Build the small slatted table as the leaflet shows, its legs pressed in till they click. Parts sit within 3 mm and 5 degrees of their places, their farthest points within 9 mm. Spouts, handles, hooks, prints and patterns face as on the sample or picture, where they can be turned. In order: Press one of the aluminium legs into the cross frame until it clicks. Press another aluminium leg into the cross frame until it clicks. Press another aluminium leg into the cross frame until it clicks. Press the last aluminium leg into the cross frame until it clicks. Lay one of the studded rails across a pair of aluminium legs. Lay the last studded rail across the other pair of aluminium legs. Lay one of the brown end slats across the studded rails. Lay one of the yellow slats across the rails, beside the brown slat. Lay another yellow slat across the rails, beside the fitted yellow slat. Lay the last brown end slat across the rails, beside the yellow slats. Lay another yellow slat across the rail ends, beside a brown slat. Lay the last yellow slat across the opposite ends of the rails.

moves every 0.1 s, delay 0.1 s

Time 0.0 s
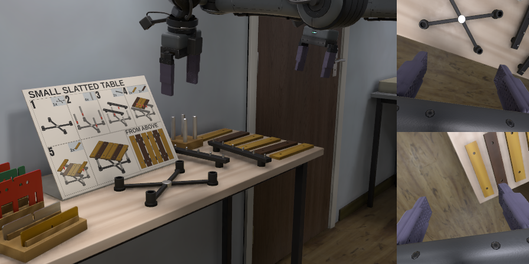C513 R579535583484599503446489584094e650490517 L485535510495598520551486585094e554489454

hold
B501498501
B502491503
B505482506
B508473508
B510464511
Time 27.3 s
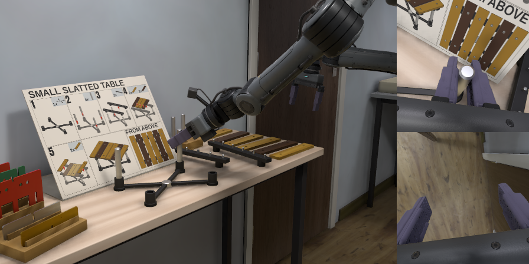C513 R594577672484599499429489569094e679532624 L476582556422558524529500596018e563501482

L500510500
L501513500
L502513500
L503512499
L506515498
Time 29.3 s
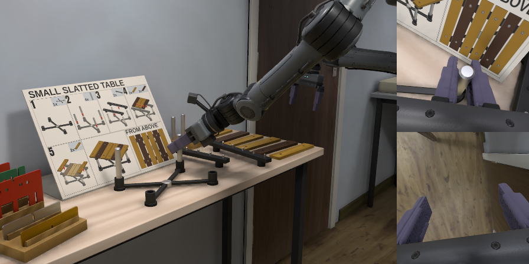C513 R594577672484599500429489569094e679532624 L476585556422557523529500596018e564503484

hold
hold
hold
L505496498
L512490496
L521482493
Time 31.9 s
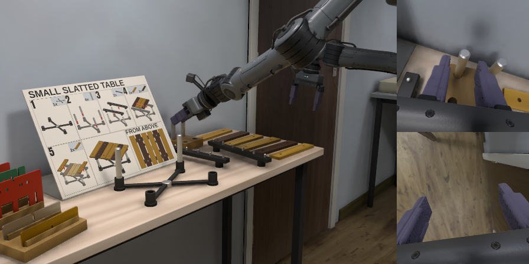C513 R594577672484599500429489569094e679532624 L476578618431556545555500584036e556510522

hold
L496506503
L490511507500501501500
L487512510
L486513510500500500464
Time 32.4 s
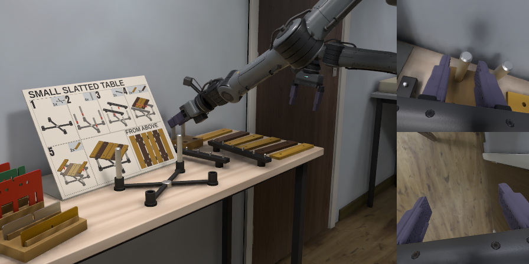C513 R594577672484599500429489569094e679532624 L473582619431556546555500583036e556511525

L488512509
L490509507
L495505503
hold
L500502499
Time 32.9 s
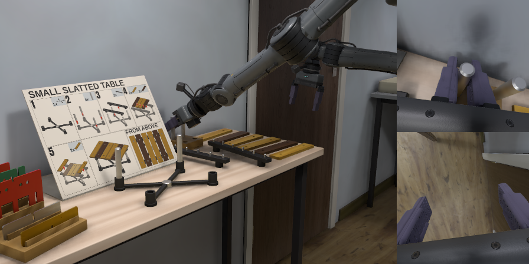C513 R594577672484599500429489569094e679532624 L468586623431556546555500583018e556509538

hold
hold
hold
L500493499
L500483498
L500469494500499500500
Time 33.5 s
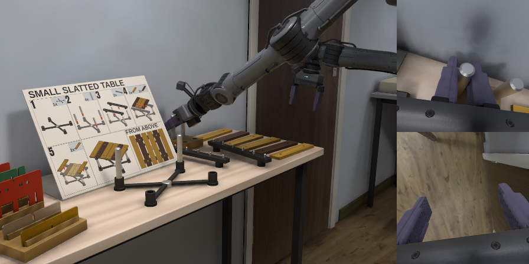C513 R595577672484599499429489569094e679532624 L468584623431556546555500583018e555509537

L501461488500498500500
L502463474500497500500
L503469462500495500500e500496452
L505477453500494500500
L505481449500493500500
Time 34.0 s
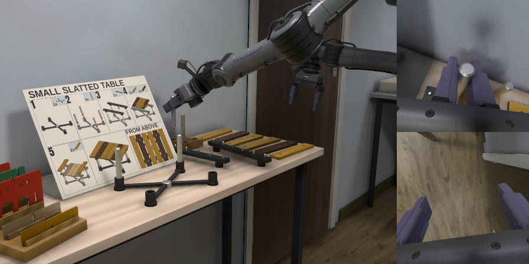C513 R594577672484599499429489569094e679532624 L469566610428556541550500587018e553507516

L504484447500492500500
L503487446500492500500
L503490446500492500500
L501491445500492500500
L499493445500492500500
